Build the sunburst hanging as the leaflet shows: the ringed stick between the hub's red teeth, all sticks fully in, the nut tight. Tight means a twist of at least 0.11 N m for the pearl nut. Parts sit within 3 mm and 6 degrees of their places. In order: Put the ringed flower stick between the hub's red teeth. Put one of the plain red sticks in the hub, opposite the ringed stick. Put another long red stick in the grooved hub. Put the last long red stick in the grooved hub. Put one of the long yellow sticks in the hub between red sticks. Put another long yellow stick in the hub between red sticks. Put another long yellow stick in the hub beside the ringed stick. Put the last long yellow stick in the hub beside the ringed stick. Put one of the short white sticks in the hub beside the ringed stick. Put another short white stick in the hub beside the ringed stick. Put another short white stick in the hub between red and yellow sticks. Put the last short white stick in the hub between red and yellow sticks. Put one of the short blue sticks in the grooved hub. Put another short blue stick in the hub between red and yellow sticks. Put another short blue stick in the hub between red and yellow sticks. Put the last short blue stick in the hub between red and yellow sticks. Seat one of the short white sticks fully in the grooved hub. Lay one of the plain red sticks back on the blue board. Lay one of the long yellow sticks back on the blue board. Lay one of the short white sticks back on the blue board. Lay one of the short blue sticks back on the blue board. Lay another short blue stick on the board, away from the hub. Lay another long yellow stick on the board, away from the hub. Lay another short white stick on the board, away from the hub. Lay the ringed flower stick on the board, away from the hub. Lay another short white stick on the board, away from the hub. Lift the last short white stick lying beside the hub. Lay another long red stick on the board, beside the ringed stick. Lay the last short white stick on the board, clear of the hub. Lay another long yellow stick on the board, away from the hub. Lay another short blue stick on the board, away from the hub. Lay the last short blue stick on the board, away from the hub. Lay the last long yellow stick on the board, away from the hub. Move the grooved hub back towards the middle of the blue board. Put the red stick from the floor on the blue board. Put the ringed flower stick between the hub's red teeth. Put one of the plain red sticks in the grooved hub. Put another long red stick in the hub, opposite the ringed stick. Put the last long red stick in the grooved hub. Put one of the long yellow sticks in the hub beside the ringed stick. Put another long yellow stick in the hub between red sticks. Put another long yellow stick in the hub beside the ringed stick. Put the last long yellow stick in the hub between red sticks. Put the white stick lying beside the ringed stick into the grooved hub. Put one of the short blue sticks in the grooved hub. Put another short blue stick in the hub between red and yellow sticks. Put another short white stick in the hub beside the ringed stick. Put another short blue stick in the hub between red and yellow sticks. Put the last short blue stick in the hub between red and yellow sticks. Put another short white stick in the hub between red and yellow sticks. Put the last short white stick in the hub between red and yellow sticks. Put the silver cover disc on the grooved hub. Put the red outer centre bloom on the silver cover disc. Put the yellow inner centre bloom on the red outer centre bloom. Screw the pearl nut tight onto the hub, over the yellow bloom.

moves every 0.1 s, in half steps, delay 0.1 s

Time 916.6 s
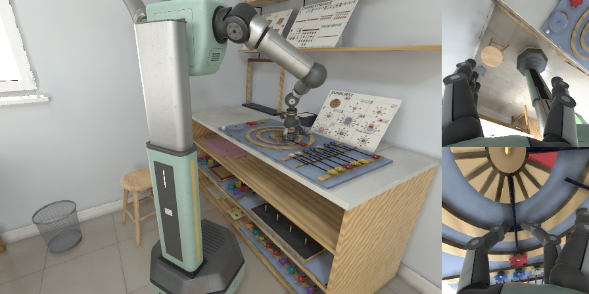C522 R602619562510599506587489548018t500482645i523600631m500517647r477599631e593524488 L445498640500600500585500447126t500576645i523426647m500426647r477426647e377424610

R501478497r500503498
R504468496
R515464490
R535466480
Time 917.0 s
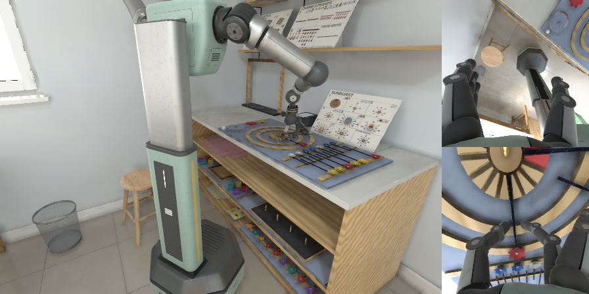C522 R603613562510599506587489548018t500482645i523603629m500517647r477603629e594521487 L445498640500600500585500447126t500576645i523426647m500426647r477426647e377424610

R558474469
R581486455
R596494445
R603496442
